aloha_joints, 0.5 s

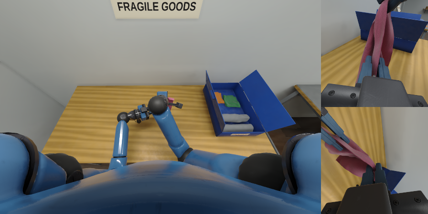R joints -42 14 130 -38 -110 -69, 483 -28 313, 68 -17 -72, 73 0 69, 8. L joints 2 -7 108 76 -71 -82, 479 24 204, 40 -90 -16, -92 -38 -11, 15. Torso joints 718. Base. Head 0 58. Camera 99 0 830, 53 0 -85, 0 -100 0
[0.031, -0.127, 1.881, 1.333, -1.231, -1.424, 0.16, -0.733, 0.238, 2.272, -0.670, -1.928, -1.201, 0.09, 0.718, 0.000, 0.000, 0.000, -0.001, 1.011]

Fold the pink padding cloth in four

[0.032, -0.126, 1.880, 1.333, -1.231, -1.425, 0.08, -0.734, 0.238, 2.272, -0.670, -1.928, -1.201, 0.05, 0.718, 0.000, 0.000, 0.000, -0.001, 1.011]
